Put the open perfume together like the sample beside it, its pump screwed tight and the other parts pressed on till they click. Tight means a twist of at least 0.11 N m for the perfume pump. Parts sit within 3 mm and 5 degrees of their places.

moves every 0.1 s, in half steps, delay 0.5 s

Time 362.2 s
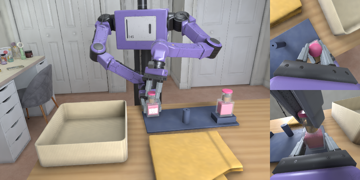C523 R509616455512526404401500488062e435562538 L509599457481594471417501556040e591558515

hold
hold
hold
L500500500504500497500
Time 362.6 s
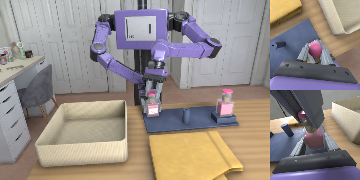C523 R509616455512526404401500488062e435563538 L509599457482594471417501556040e591557515

hold
L500498500
hold
hold
R500500500500500500500 L500500500500500500500
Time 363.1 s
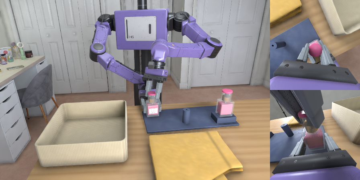C523 R509616455512526404401500488062e435562538 L509599457482594472417500556040e591557514

hold
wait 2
R500500500500500500516 L500500500500500500520
hold
hold
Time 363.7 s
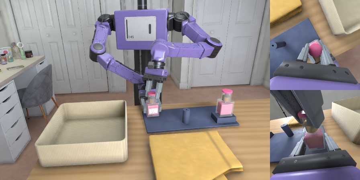C523 R509616455512526404401501488062e435562538 L509599457482594473417500556040e591556514

hold
R500500500
R499500506 L500492500501500498500
R497498514 L501478503
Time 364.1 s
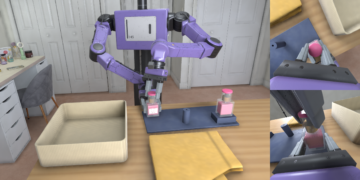C523 R509616455512526404401500488071e435562538 L509599457482594473417500556058e591556514

R495492536 L504454509
R493482555 L508436523e514476496
R491468577 L519424546e532470503
R491450586 L533426571e547470513
R489440580 L539434584e560464520
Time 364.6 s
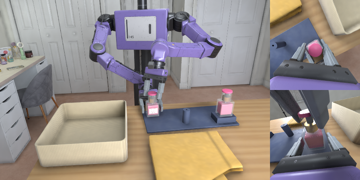C523 R509616456512526404401500488078e435562538 L509599457482595473417500556060e591556514

R491440570 L539446584e556468523
R494452551 L532462569e542474520
R496466534 L521476547
R498480517 L511488526
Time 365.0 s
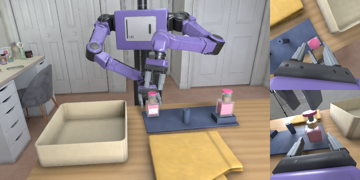C523 R508612465512526404401500488078e430561538 L511588461482595473417501556060e593552514

L506496510503500499500
R499498502
hold
hold
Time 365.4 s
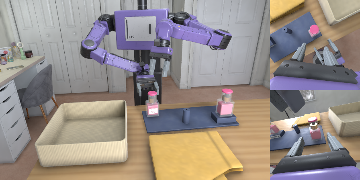C523 R506602477512526404401500488078e423557538 L517579475482594472417501556060e603547517

hold
hold
L497500501
L497498501
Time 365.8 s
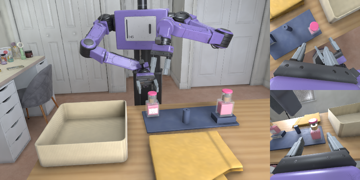C523 R506601479512526404401500488078e422555537 L518578477482595473417500556060e605545519

hold
L499498502
hold
hold
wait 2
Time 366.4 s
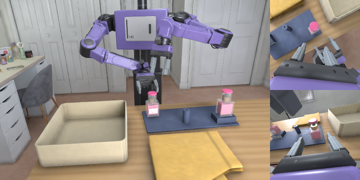C523 R506601479512526404401500488078e422555537 L518578477483595473417500556060e605545518

hold
hold
hold
hold
hold
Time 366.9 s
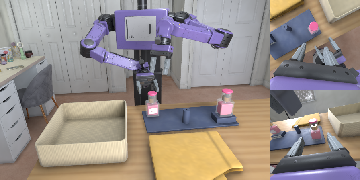C523 R506601479512526404401500488078e422555537 L518577477483595473417500556060e605545518

hold
hold
hold
hold
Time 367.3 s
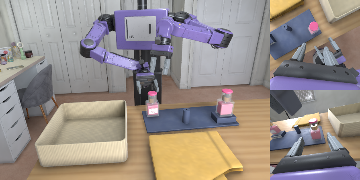C523 R506601479512526404401500488078e422555537 L518577477483595473417500556060e605545518

done
